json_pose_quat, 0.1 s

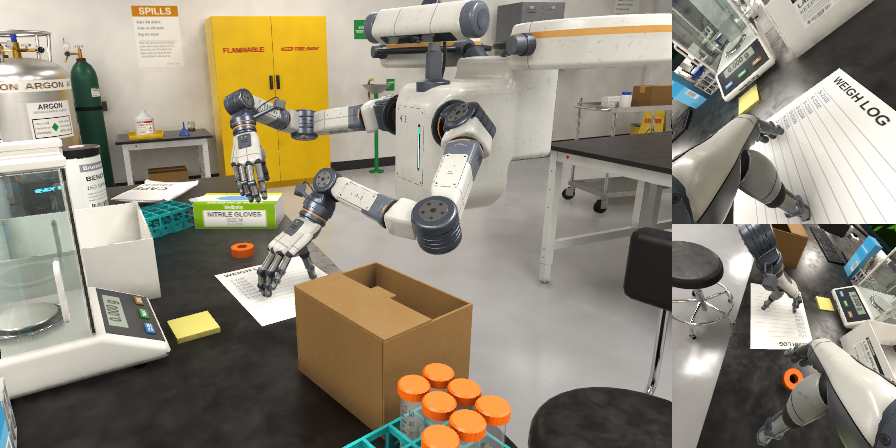R 425 -162 948, -27 -10 -96, 33 93 -18, 96, tips 15 -12 123, 21 106 124, 4 106 125, -13 107 122, -28 104 102. L 447 121 805, 0 0 -100, -97 -22 0, 96, tips 15 12 123, 21 -104 125, 4 -107 125, -13 -107 122, -28 -104 102. Camera 691 1105 1249, -32 -90 -30, -94 35 -3
{"right": {"position": [0.425, -0.162, 0.948], "rotation": [0.124, -0.177, -0.974, 0.072], "gripper": 0.096, "thumb": [0.015, -0.012, 0.123], "index": [0.021, 0.106, 0.124], "middle": [0.004, 0.106, 0.125], "ring": [-0.013, 0.107, 0.122], "little": [-0.028, 0.104, 0.102]}, "left": {"position": [0.447, 0.121, 0.805], "rotation": [0.000, 0.783, -0.623, 0.001], "gripper": 0.096, "thumb": [0.015, 0.012, 0.123], "index": [0.021, -0.104, 0.125], "middle": [0.004, -0.107, 0.125], "ring": [-0.013, -0.107, 0.122], "little": [-0.028, -0.104, 0.102]}}

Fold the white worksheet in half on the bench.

{"left": {"position": [0.447, 0.120, 0.803], "rotation": [0.000, 0.766, -0.643, 0.006], "index": [0.021, -0.105, 0.124], "little": [-0.028, -0.105, 0.102]}}
